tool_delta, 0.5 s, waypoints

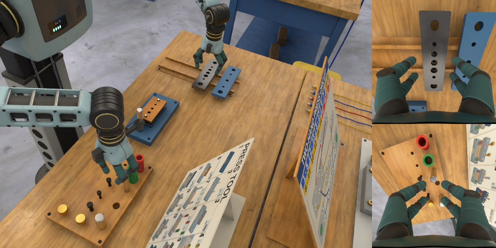R -126 656 418, 0 100 0, 76 0 -65, 27, tips 19 -22 131, 19 21 131, -19 22 131, -19 -22 131. L 146 737 976, 0 100 0, 91 0 -42, 67, tips 19 41 131, 19 -41 131, -19 -41 131, -19 41 131. Camera 803, 5 74 67, 100 -7 0

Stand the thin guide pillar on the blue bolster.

R500499553500500500499t500499500i500500500m500501500r500500500 L500500500500500500501t500501500i500500500m500500500r500500500
